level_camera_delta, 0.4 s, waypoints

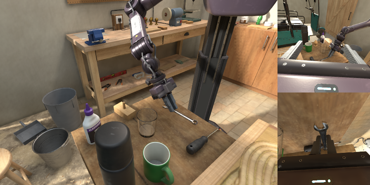R 140 427 527, 45 81 -37, 74 -11 66, 14. L 477 104 463, -99 10 -9, -9 -2 100, 110. Camera 486, -1 55 84, 100 2 0

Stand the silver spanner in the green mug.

R468434413527566468486 L500500499
